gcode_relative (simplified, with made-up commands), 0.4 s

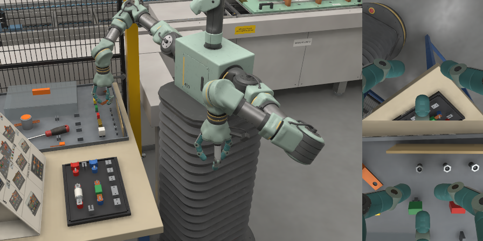R 260 -471 935, 0 -1 -100, 78 63 0, 32, tips 0 -24 147, 21 12 146, -21 12 147. L 300 370 1159, 0 0 -100, 50 87 0, 47, tips 0 32 146, 27 -16 146, -27 -16 147. Base. Camera 1025 1187 2027, -49 -67 -56, -82 57 3

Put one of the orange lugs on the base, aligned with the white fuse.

T1 G91 G1 X-45.6 Y-63.1 Z-11.9 A0.1 B0.1 C-16.5 S31.9
T2 G91 G1 X0.0 Y0.0 Z0.0 A0.0 B0.0 C0.0 S47.1
